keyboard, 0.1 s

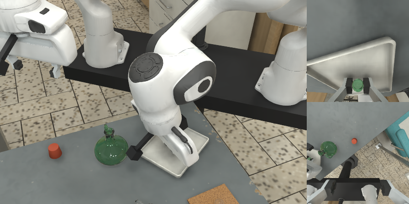R -253 405 562, 0 100 0, -95 0 31, 80. L 46 621 530, 21 97 14, -56 0 83, 18. Camera 643, 0 67 74, 100 0 0

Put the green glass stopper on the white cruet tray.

L> z15
